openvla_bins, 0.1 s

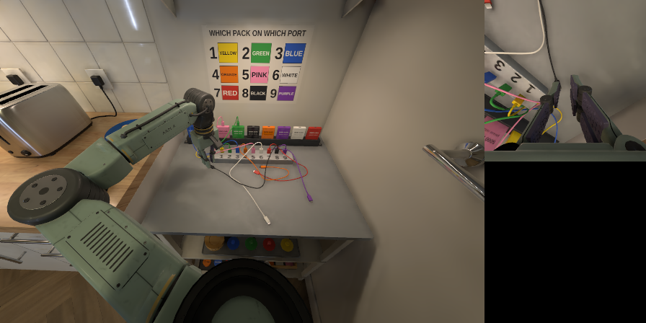R -134 -5 655, -3 69 72, -71 49 -50, 18. Base. Head 1 45. Camera 530, 0 -71 -70

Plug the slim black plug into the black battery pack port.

128 128 129 128 127 126 38 128 128 128 128 128
